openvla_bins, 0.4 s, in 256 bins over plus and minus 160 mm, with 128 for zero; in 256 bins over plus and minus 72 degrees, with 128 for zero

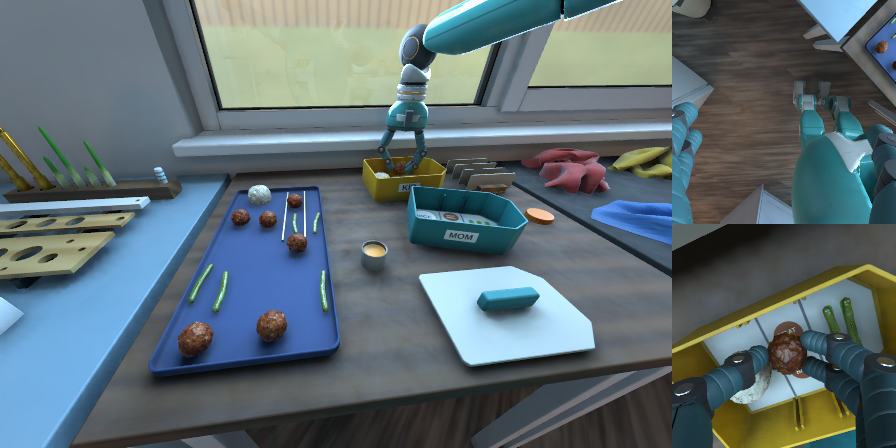R 160 -148 569, 0 81 58, 98 11 -16, 24, tips 0 -20 145, 12 20 146, -12 21 146. L -303 -55 -195, 0 81 58, 70 -42 58, 126, tips 0 75 145, 12 -74 147, -12 -74 147. Base. Head -46 36. Camera 266, 0 -81 -58

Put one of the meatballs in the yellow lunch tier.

128 141 137 128 128 128 40 128 127 129 128 128 128 128 129 128 128 128 128 128 128 128 255 128 128 128 128 128 128 128 128 128 128 128 128 128 128
